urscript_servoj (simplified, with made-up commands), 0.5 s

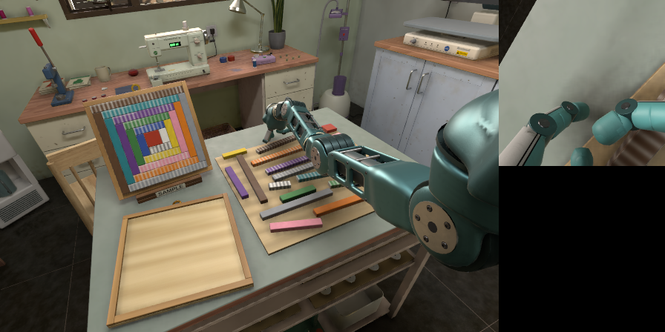R joints 27 63 33 21 -32 150, 758 -319 21, 41 -19 -89, -89 14 -43, 10, tips 0 0 153, 17 10 113, -17 10 113. Torso joints 491. Base. Camera 73 330 583, 64 -48 -60, -64 -76 -7
servoj([0.4695, 1.1047, 0.5767, 0.3605, -0.5662, 2.6211])
rq_move(238)
set_thumb([0.000, 0.000, 0.153])
set_index([0.017, 0.010, 0.113])
set_middle([-0.017, 0.010, 0.113])
set_torso([0.491])
set_base([0.000, 0.000, 0.0000])

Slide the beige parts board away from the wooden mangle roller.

servoj([0.4734, 1.0098, 0.7656, 0.3143, -0.6667, 2.6737])
set_base([0.000, 0.000, 0.0001])
